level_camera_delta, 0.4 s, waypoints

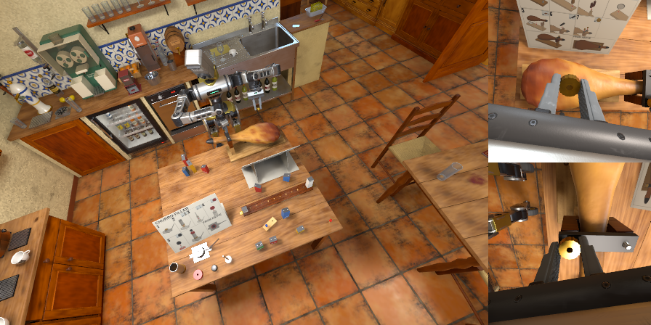R -311 1148 1054, 0 100 0, 55 0 -83, 28. L -45 1009 1103, 9 87 -49, -98 0 -19, 27. Base. Camera 1421, -12 83 54, 99 14 0

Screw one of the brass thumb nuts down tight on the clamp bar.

R499500500500605500472 L500500500500500500473 B500500500
